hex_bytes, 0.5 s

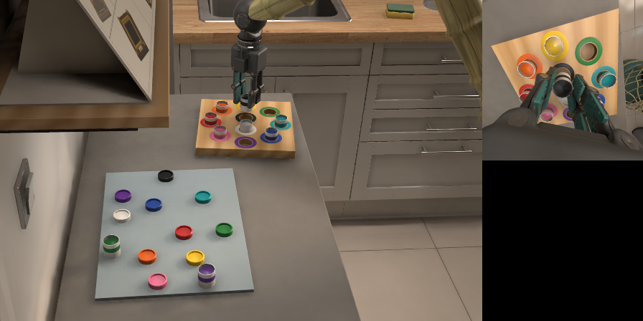R 45 881 1595, 0 100 0, 85 0 -52, 31. Camera 1833, 2 56 83, 100 -3 0

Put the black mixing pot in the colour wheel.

7FB7F68E3800800800FF4
